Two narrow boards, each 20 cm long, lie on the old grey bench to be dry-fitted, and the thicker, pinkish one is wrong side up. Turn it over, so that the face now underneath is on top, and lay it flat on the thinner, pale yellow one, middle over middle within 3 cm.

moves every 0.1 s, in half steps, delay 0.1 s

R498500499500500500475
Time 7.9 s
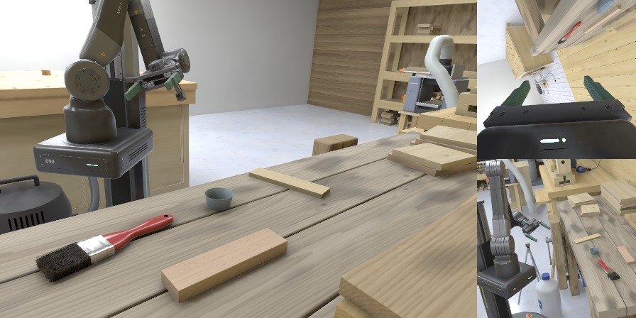C519 R438529466485528405593471476110e419426519

R502502491502502500500
R510504481504504499500
R524506462508506498500
R537510440512508499500
R548514425514510499500
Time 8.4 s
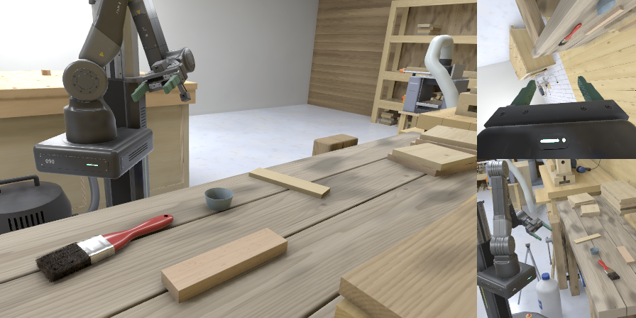C519 R445531457479535409591473469085e422426512

R553518420514512497500
R555518419514512497500
R553518420514510499500
R554520422516510498500
R556520421516510496500
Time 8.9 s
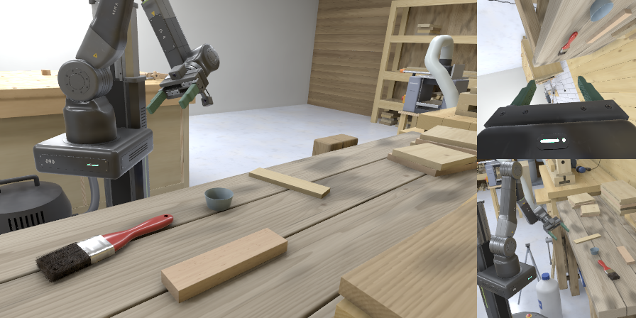C519 R458536438471546416587476457085e432430497

R555520419514512497500
R555522419514512497500
R556524421514512497500
R556524423514510499500
R556526423516510498500
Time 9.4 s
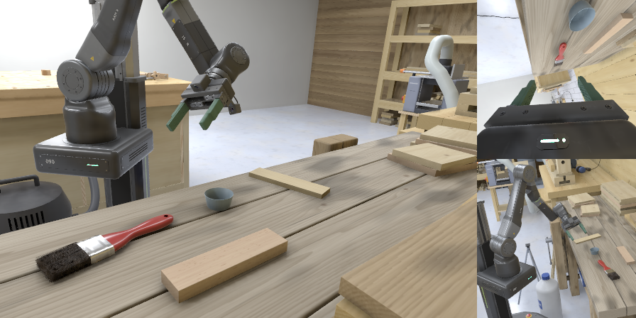C519 R475543415462558428580482443085e443438483

R556528421516512496500
R556528421514512497500
R556528423514510497500
R554528424514510497500
R554528424514512497500
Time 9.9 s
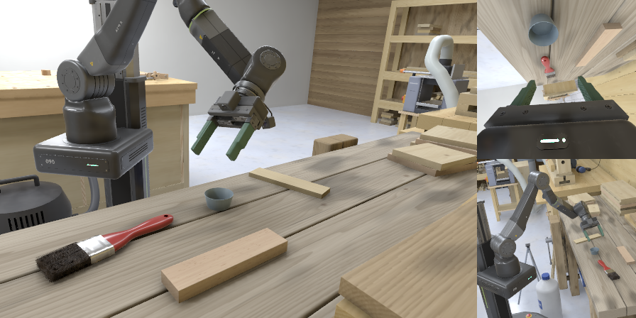C519 R489550396457567440574488433085e455452469

R554530424514512499500
R556532423514512499500
R555536426514512497500
R553544428514510497500
R545550438512508497500
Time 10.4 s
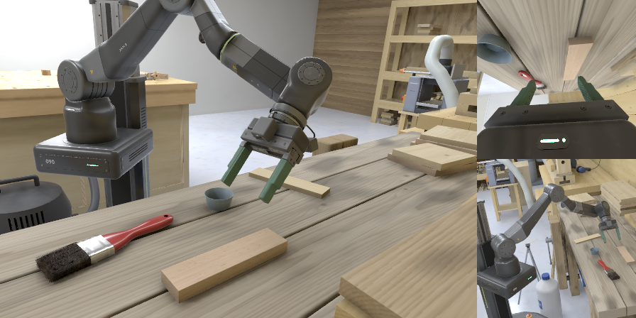C519 R505561374451576457565499424085e467477453

R536552451508508498500
R523540468503504497500
R511524485
R503508495
hold
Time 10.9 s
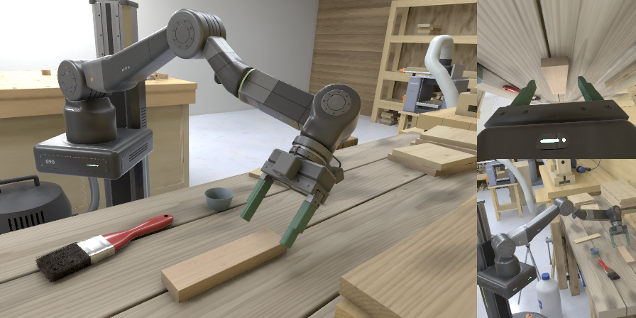C519 R510569368450577460563500422085e472494447

R500498502500500500500
R499496502
hold
R488504494
R476518483
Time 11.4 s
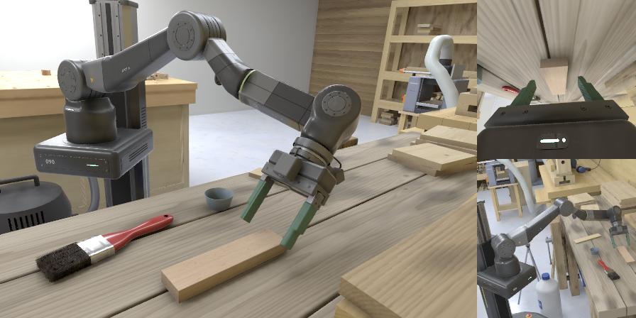C519 R508570367450577461563500422085e472495446

R468524477
R465524475500500500460
R473518482500500500460
R483512490500500500460
R491504496
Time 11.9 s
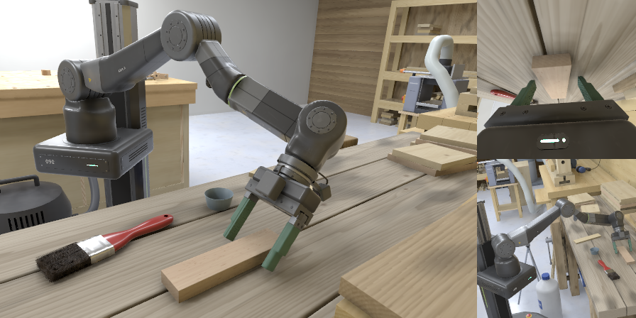C519 R502576362450577461563501422072e470495442

R496500499498500500460
R499498502498500500460
R499498502500500500490
R499498502500500498490
R499498502500500498490
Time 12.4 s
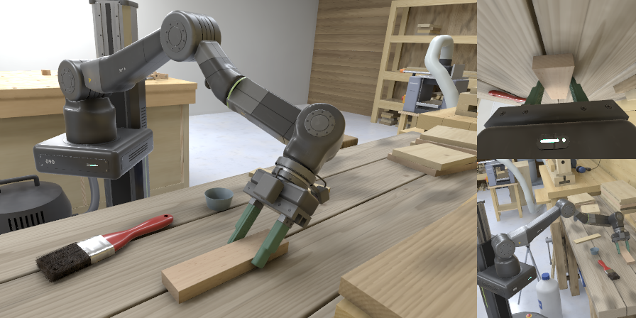C519 R502576361450577460563500422049e469495442

hold
hold
hold
R499498502500500500500
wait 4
R497496503
hold
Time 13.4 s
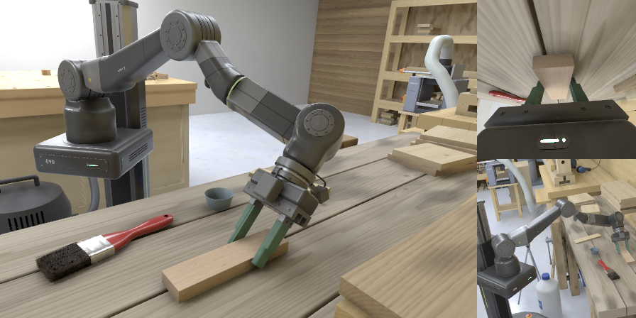C519 R502576361450577460563500422049e469495442

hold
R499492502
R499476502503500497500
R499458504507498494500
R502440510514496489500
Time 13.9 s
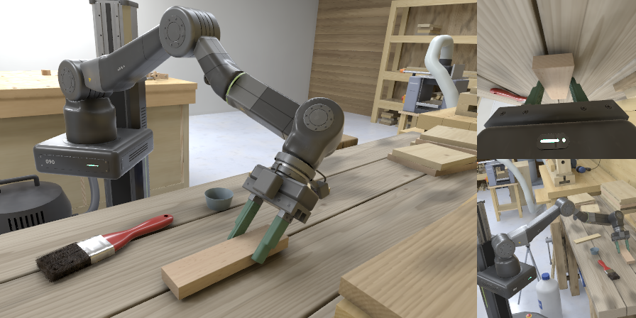C519 R502570362453580463563501423049e468491443

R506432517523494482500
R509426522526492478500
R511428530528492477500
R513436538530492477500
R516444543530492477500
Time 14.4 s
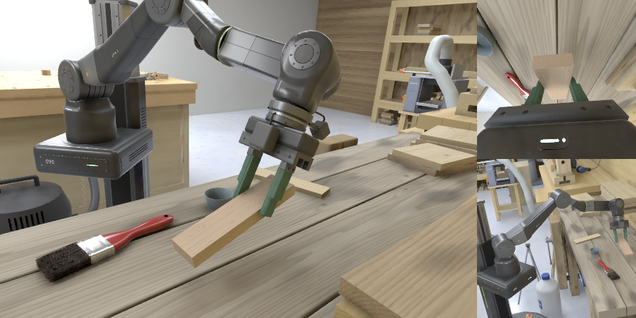C519 R505554368471594480569506428049e460475444

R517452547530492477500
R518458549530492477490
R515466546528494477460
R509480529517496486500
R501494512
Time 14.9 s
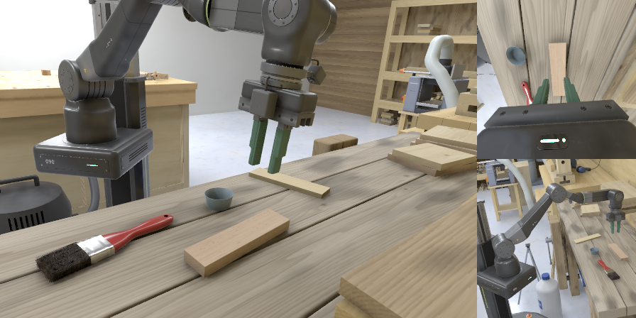C519 R509545379490599502575509434008e455466445

hold
hold
R499502502495500503540
R501510504489500507540
R504522507482502512540
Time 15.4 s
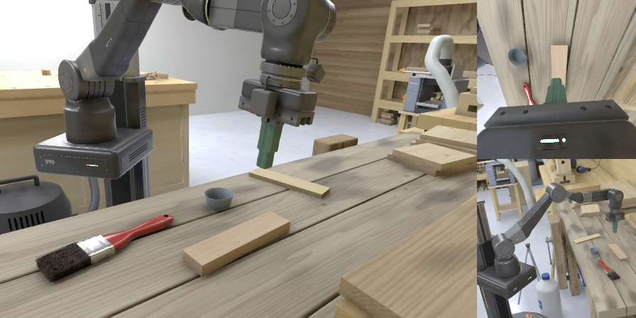C519 R509547379487599497575508434012e455466446

R506532509475504518540
R507538511472504521540
R507540511470502521540
R506540509470502521523
R507542511472504521500
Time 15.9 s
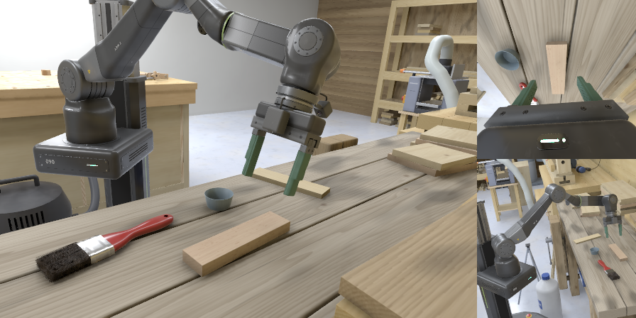C519 R511556381470592475571505430085e463471453

R507544511472504519500
R506544509472502519500
R504538507477502516500
R504530507484502512500
R501518504
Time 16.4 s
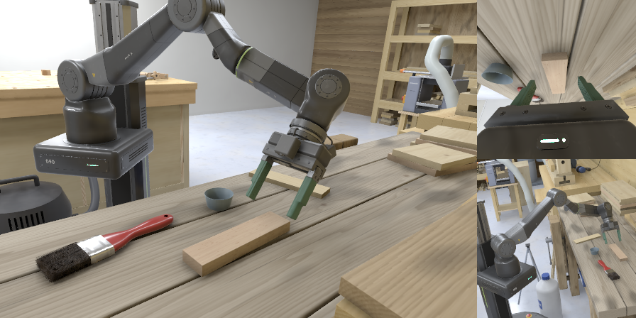C519 R513568383455578457569500428085e472482457

R499508502497500503500
hold
R499500502
hold
hold
R485512489
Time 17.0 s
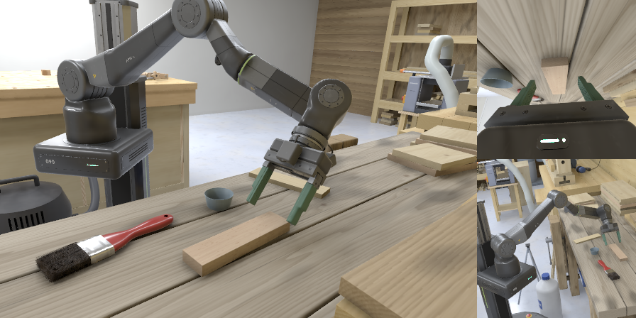C519 R513569383455578456569500428085e473483457

R472524476
R465528471
R469524474500500500460
R477518483500500500460
R488510491500500500460
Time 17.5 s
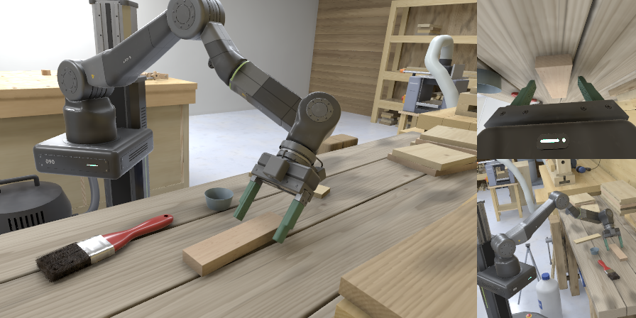C519 R507575377454578457569500428071e471484452

R493502497500500498460
R498498500500500498460
R498498500500500500490
R498498500500500500490
R498498500500500500490
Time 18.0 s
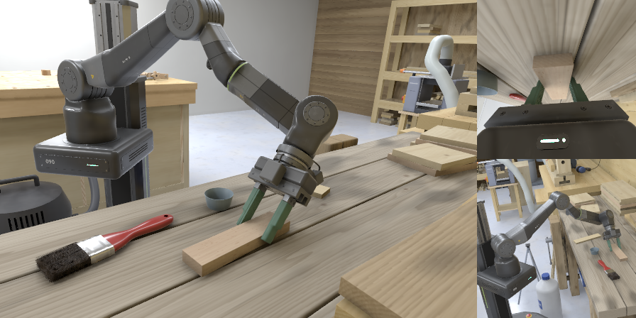C519 R506576376454578457569500428049e471484452

hold
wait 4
R499478502503500497500
R501458504507498494500
R502438508516496488500
R505430513523494482500
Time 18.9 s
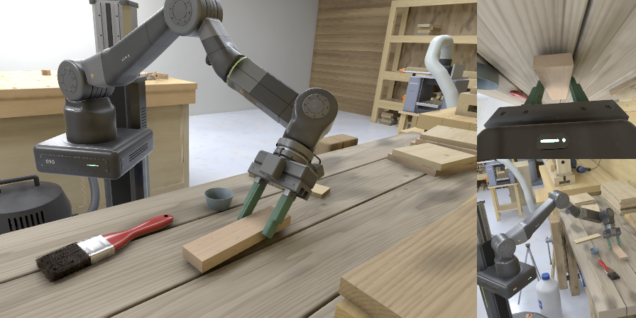C519 R506570377457581460570501428049e468478452

R508426517526494480500
R509428521528494479500
R510434526530494479500
R511442530530494477500
R512452532530494477500
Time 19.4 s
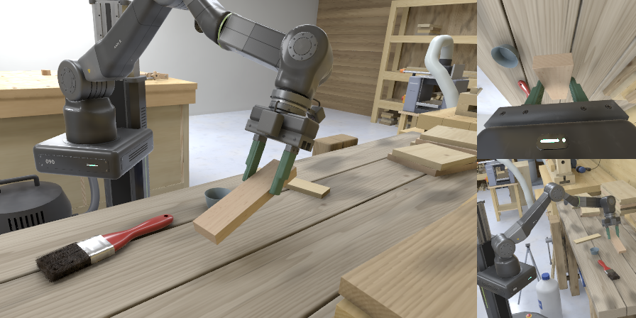C519 R509551383478596483575505434049e458464453

R512458532530494479500
R512462534530494479500
R512466534530494479500
R512468534530494477500
R512472536530494477500
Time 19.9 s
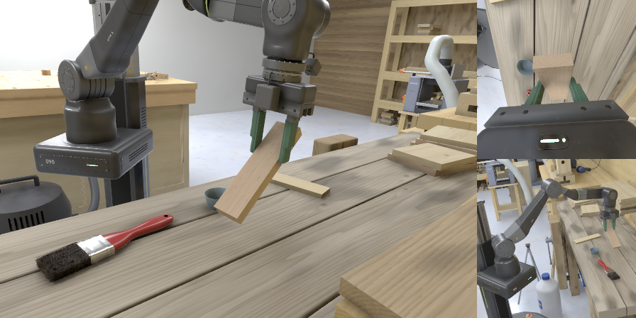C519 R512543391497600507579507440049e452459451

R512472534530494479500
R510476535530494479500
R510484535530494479500
R510488535530494477500
R512496534530492477500
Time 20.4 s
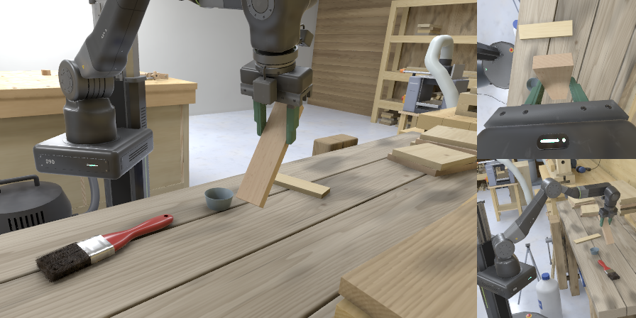C519 R516537400515593535584506446049e448457447

R510502533530494479500
R509508531530494479500
R509510529530494477500
R506514525528494479500
R505514521527494482500
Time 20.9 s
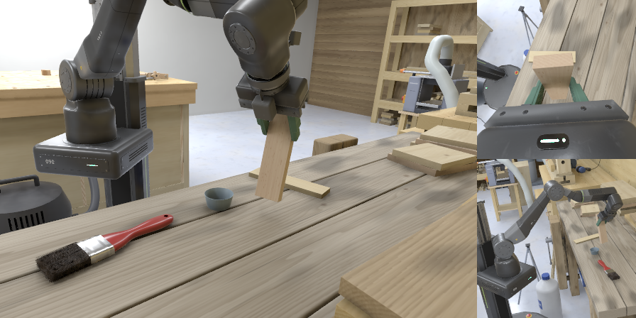C519 R519539408530575560588502453049e447462441

R503510514519496485500
R500508510512498489500
R499502506507498494500
hold
R498498500500500500500
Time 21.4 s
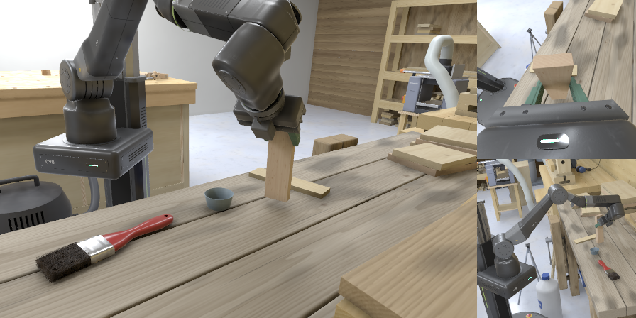C519 R520542410534563570590500456049e447466437

hold
R497500503
R499508502
R499516502
R499520502
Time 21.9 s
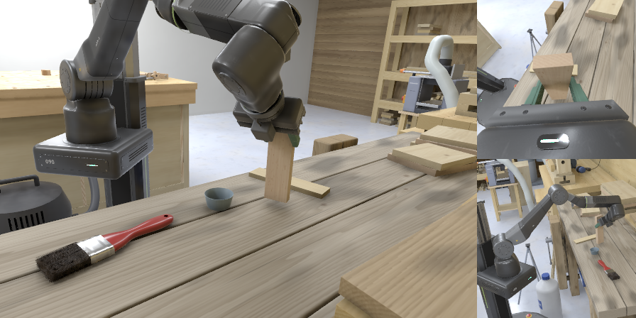C519 R520544410534563570590500456049e447467437

R497518503
R497514503
R499512502
R499512502
hold
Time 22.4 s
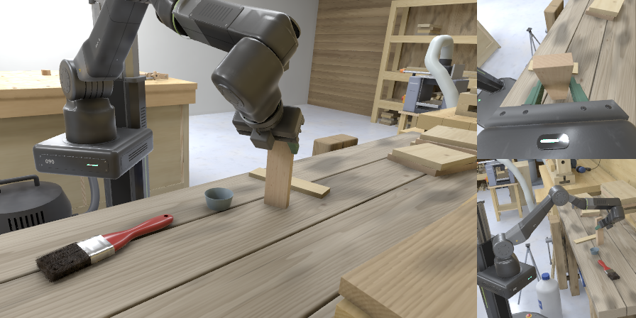C519 R520546410535562570590500456049e448468436

hold
R499512502498500500529
hold
hold
hold
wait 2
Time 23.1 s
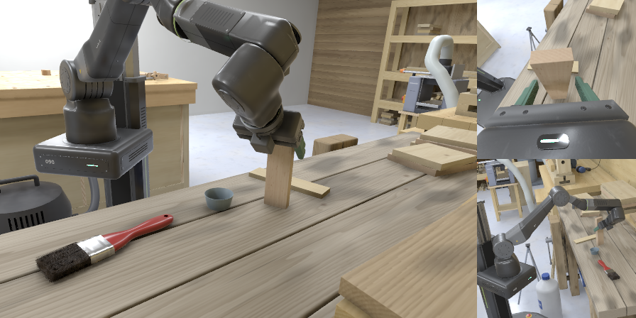C519 R520548410535563570590500456078e448468436

R497494503496500501500
R499488502491500504500
R499486502483500508500
R499490502474500512500
R499496504467500518500
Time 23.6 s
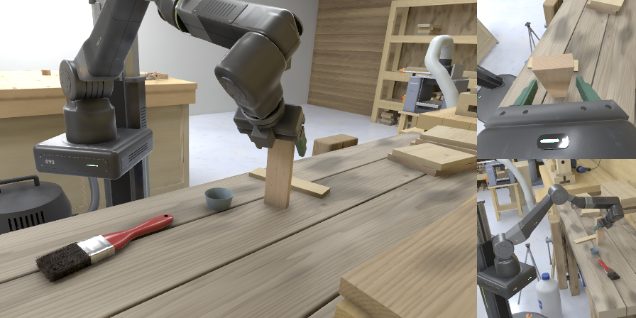C519 R520546410532570564590500456078e448464441

R499498504465500518500
R499498502465500516500
R498498500463500517500
R498498500463500519500
R499498502465500518500
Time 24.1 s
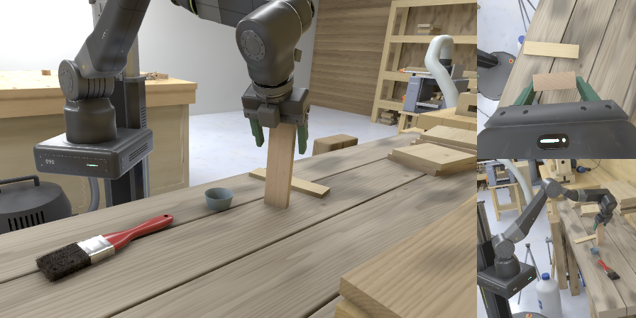C519 R520546410519591537590499456078e450456452

R499498502465500518500
R498498500463500519500
R498498500463500517500
R498498500465500516500
R498498500465500518500
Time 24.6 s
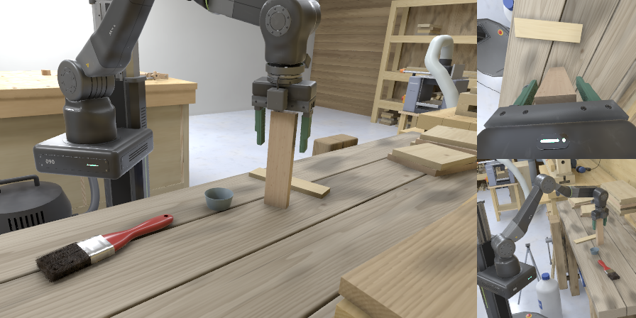C519 R520546410503600506590499456078e452452463

R498498499465500518500
R498500500465500518500
R498500500465500516500
R496500501463500517500
R496498499463500519500
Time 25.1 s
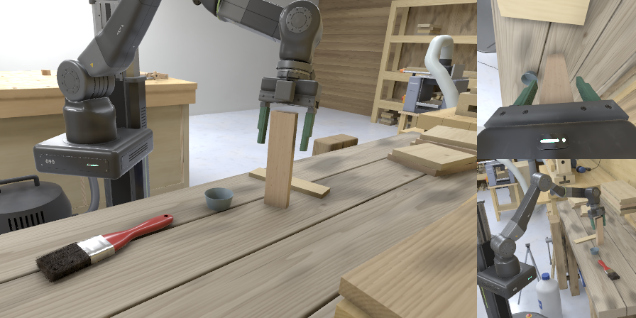C519 R520546410486594470590500456078e457452472

R498500500465500518500
R498500500465500518500
R498498500465500516500
R498500500465500516500
R498500500465500518500
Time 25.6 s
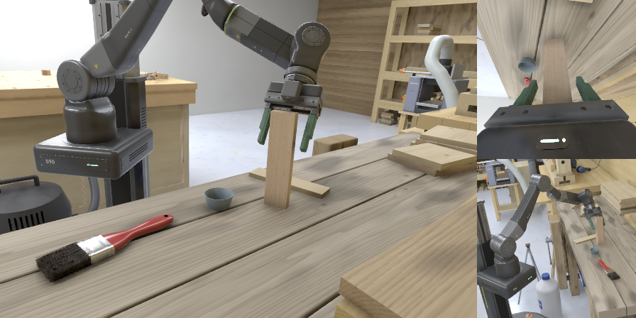C519 R520546410473579445590500456078e463457478

R498500500467500518500
R499500502473500515500
R498498500481500508500
R498496500489500505500
R498498500
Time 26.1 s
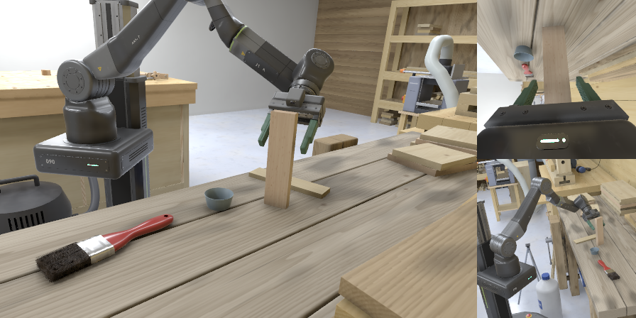C519 R520546410464559428590500456078e468462480

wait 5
R498500499
hold
hold
R498498499
hold
R498498500500500500460
R498498500500500500460
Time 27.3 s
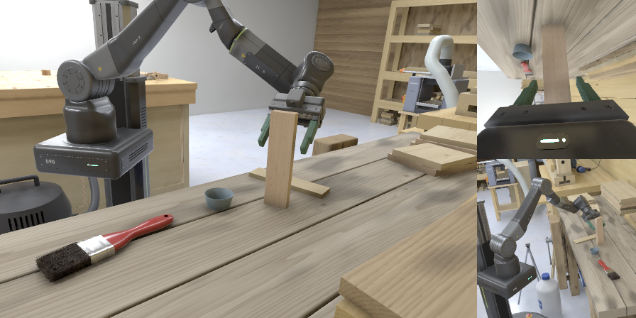C519 R520546410464559427590500456078e469463480

R498500500500500500460
hold
R498498500500500500460
R498498500500500500460
R498496500500500498490
R498482500501502496490
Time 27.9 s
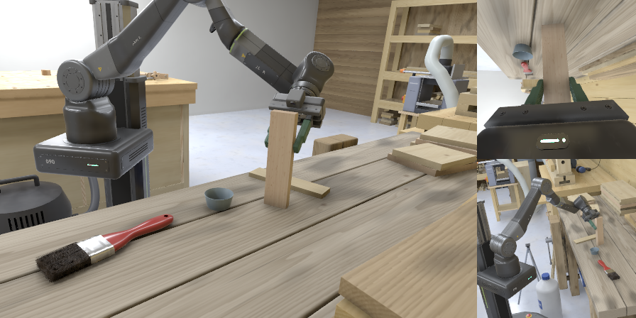C519 R520546410464559427590500456049e469463480

R499466502503504493490
R499454504503512485500
R498452509505518476500
R499454513506522472500
R499458515506524472500
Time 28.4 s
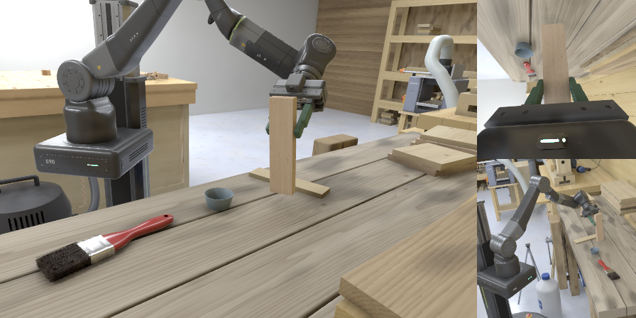C519 R520535412466567434583488445049e463456481

R498470519508524472500
R499482523507524470500
R500492525507524470500
R500502525508522472500
R500506525506522472500
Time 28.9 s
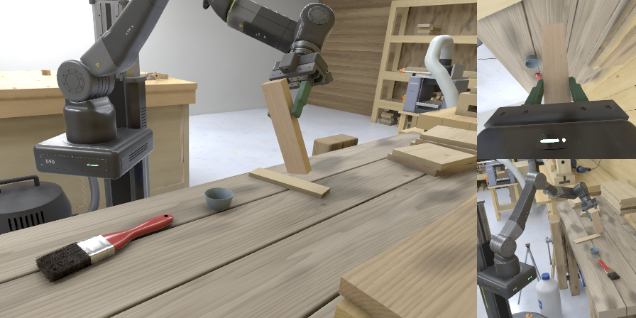C519 R520531417472579445565474429049e458450482

R500508525505524470500
R502512524507524470500
R502512524507522470500
R502516524508522472500
R502516524507524470500
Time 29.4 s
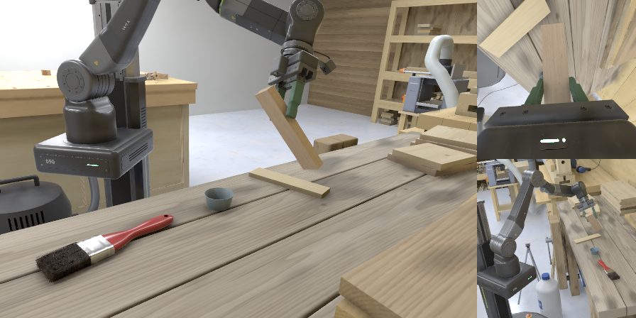C519 R521535423484588455540464416049e453445483

R502518524507524470500
R500518525507522470500
R502520524508522472500
R502522524508524472500
R503524524505524470500
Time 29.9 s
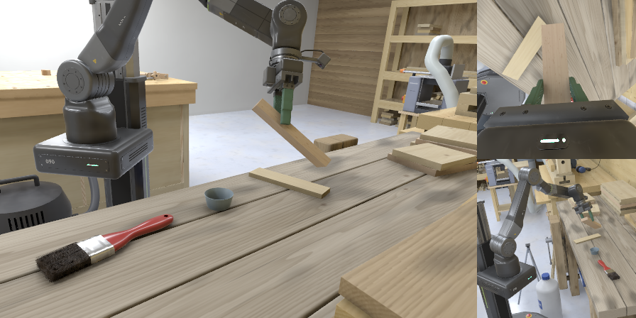C519 R522541430500593463510463407049e448441485

R501524522505522470500
R501524522507522470500
R501526522507524470500
R503530524508524472500
R503532524508522472500
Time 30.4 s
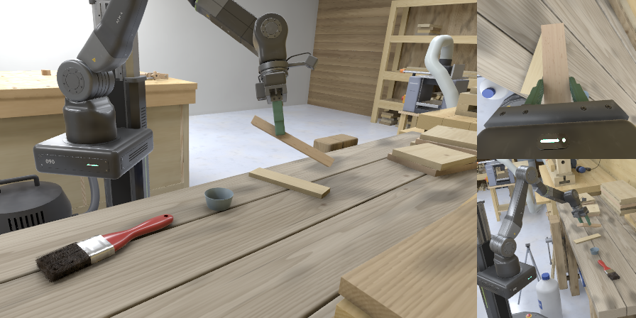C519 R523549437520592467477472407049e445439486

R503536520507522470500
R500540518505522470500
R500542518505522470500
R502540516506522472500
R502530510505518476500
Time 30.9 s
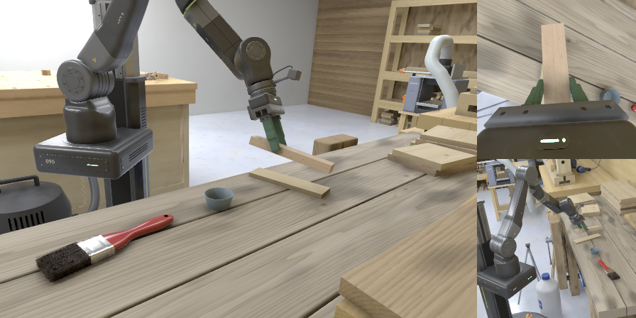C519 R524560442537587466453486413049e447440486

R502522508506514480500
R501518506504512483500
R499518504505512485500
R499518504503510487500
R499516504504508489500
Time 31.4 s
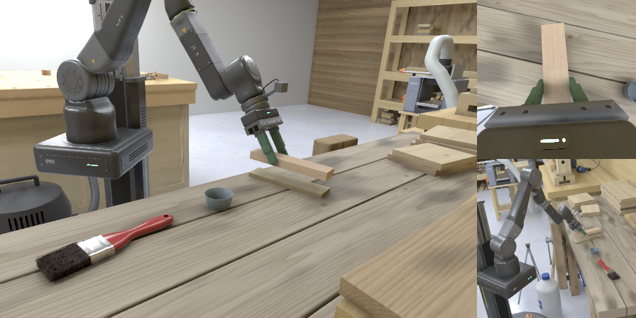C519 R524565443545582465443496418049e449443478

R499510502
hold
hold
hold
hold
R500498500500500498500
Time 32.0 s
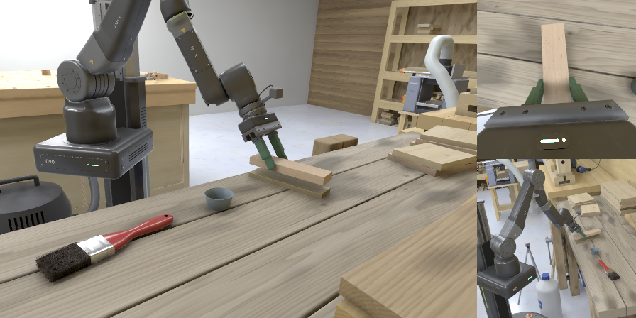C519 R524567444547581465440500420049e449444476

R500496500
hold
hold
hold
R498510500
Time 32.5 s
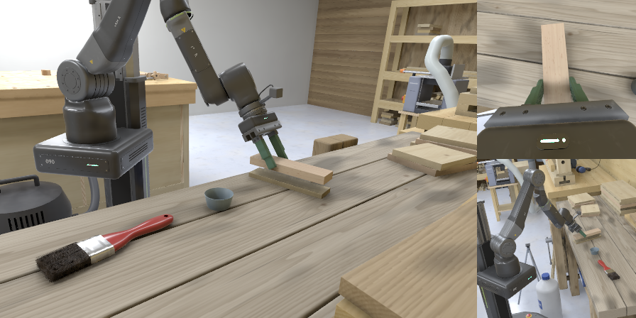C519 R524567444547581465440500420049e449444476

R499520502
R499524502
R496520501
R496514499
R498508499
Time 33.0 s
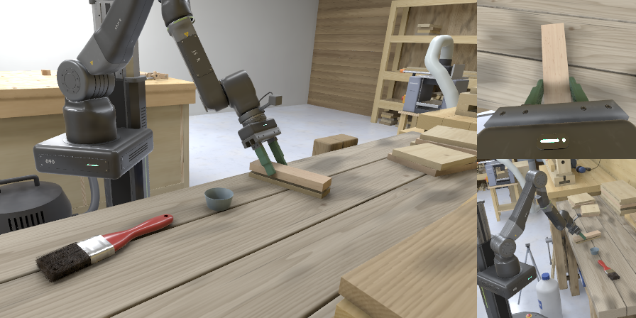C519 R524573444547581465441500420049e451447473

R500504500500498500500
hold
hold
R498504500500500502529
hold
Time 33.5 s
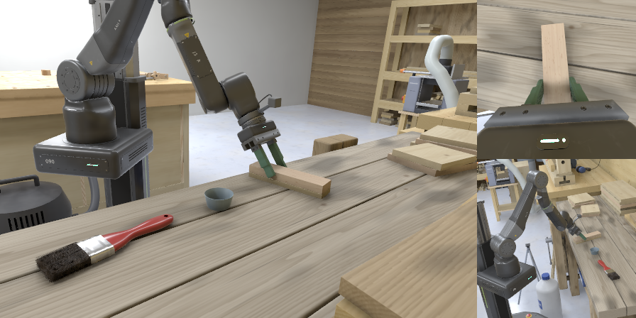C519 R524573444547581465441500419049e451447473

hold
hold
hold
hold
R498498500
R495488503
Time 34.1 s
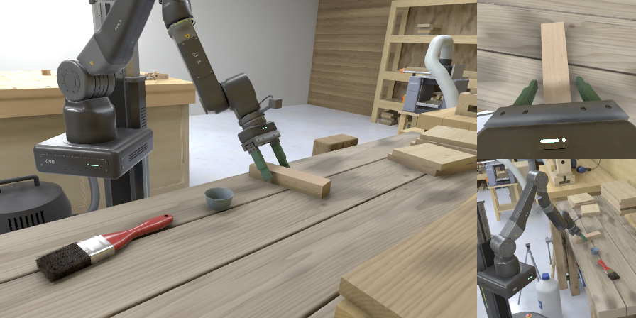C519 R524573444547581465441500419078e452447473

R489472507
R482448512
R475430516
R472418521
R470416521
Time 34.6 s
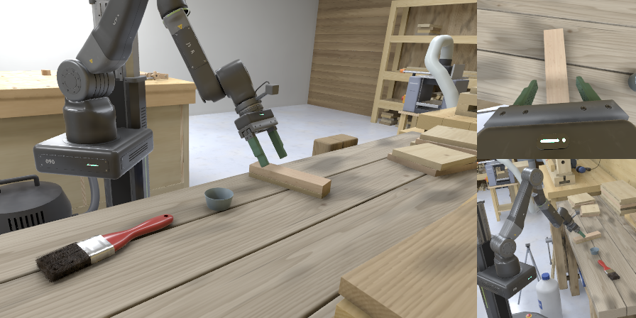C519 R520559447547581466441500419078e442437482

R470418519
R472426519
R479444515
R486464509
R493482504
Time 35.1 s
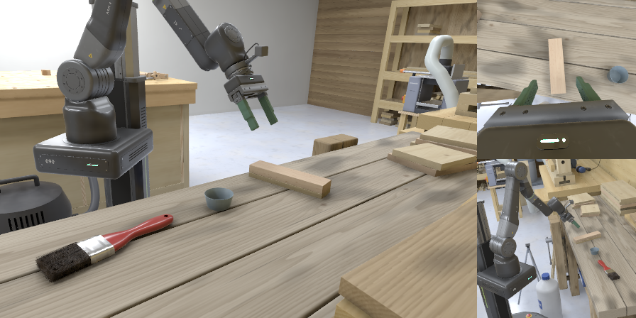C519 R514543452547581466441500419078e428428492

hold
hold
hold
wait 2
R497500497
hold
